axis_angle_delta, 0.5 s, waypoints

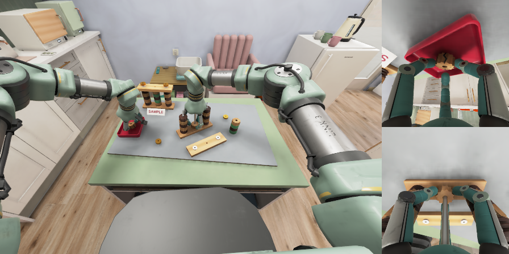R 587 -51 51, 0 0 -100, -9 -100 0, 36, tips 0 -26 147, 22 12 147, -23 13 147. L 618 278 42, 27 31 -91, -96 10 -25, 33, tips 0 29 147, 26 -15 147, -13 -7 142. Base. Camera 107 -4 533, 69 -4 -73, -6 -100 0

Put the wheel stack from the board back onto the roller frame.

right position: 0.0 0.1 2.9; gripper: 5.4; thumb: 0.0 -0.9 0.0; index: 0.9 0.5 0.0; middle: -0.8 0.5 0.0
left position: 0.0 -0.2 4.7; rotation: -0.28 -0.04 0.96 6.0; gripper: 8.3; thumb: 0.0 2.3 0.0; index: 1.9 -1.1 -0.1; middle: -3.0 -1.7 0.4
